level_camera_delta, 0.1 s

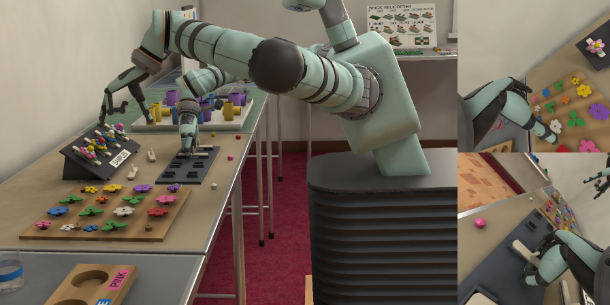R -120 443 1516, 1 100 -4, -19 -3 -98, 13, tips 14 21 91, 14 57 92, 6 36 57. L -223 261 1179, 0 100 0, 98 0 18, 61, tips 13 11 103, 13 -89 104, 5 -36 63. Base. Camera 453, -1 28 96, 100 4 0

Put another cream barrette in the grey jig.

R501489500500500500499t500500500i500500500m500500503 L500500500500500500501t500500500i500500500m500500500 B500500500
